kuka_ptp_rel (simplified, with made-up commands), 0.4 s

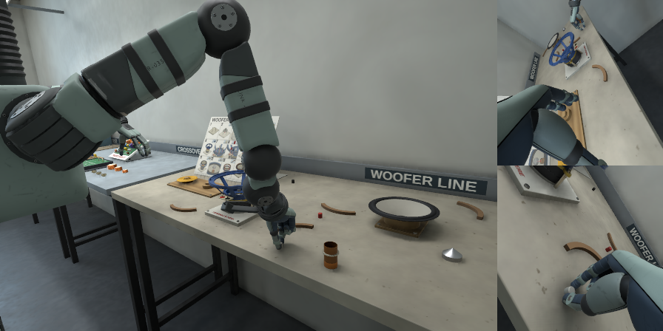R joints 127 26 -29 120 -42 20 -57, 435 -339 14, 6 1 -100, 96 26 6, 2, tips 13 29 105, 13 51 106, 5 36 62, -8 34 55. L joints 155 75 32 109 57 -37 -118, 411 320 173, 1 0 -100, -34 94 -1, 81, tips 13 18 100, 17 -93 103, 3 -97 101, -11 -97 98. Torso joints 741. Base. Camera -45 -718 351, 70 68 -23, 68 -73 -7

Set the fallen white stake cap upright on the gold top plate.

R: PTP_REL {A1 1.28, A2 -0.49, A3 -0.59, A4 0.67, A5 0.12, A6 -0.50, A7 0.28}
R: GRIP(0.2)
R: SET_thumb({thumb_x 1.4, thumb_y 10.2, thumb_z -5.0})
R: SET_index({index_x 2.2, index_y -10.6, index_z -5.0})
R: SET_middle({middle_x -0.5, middle_y -0.1, middle_z -2.6})
R: SET_ring({ring_x 0.0, ring_y 0.0, ring_z -3.1})
L: PTP_REL {A1 0.11, A2 0.11, A3 -0.03, A4 0.06, A5 0.11, A6 0.03, A7 -0.05}
